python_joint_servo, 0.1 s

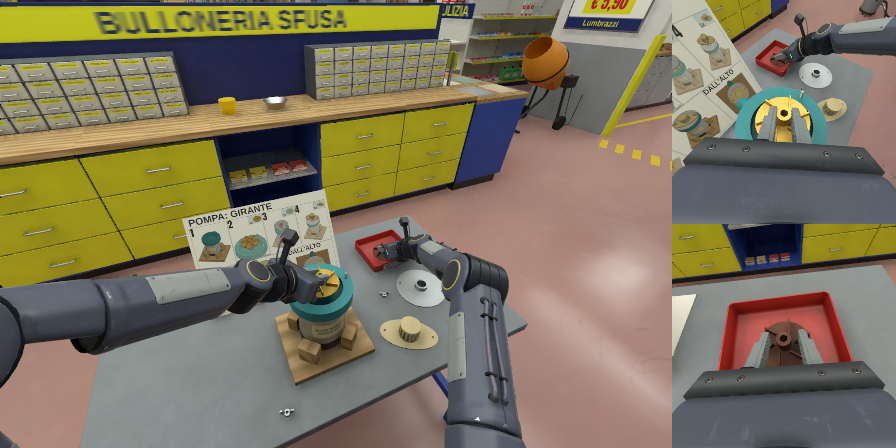R joints 24 70 0 43 43 21 103, 789 -404 34, 79 13 -60, 15 -99 -1, 40. L joints -24 33 7 105 36 4 115, 518 -104 244, 51 -63 -59, -78 -62 0, 19. Torso joints 460. Camera 58 -24 739, 78 -20 -60, -26 -97 0
right.servo_j([0.420, 1.217, -0.005, 0.757, 0.755, 0.367, 1.803])
right.gripper.move(0.040)
left.servo_j([-0.425, 0.578, 0.117, 1.830, 0.637, 0.061, 2.012])
left.gripper.move(0.019)
torso.move(0.460)

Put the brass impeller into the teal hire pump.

left.servo_j([-0.391, 0.582, 0.151, 1.837, 0.635, 0.051, 1.998])
left.gripper.move(0.000)
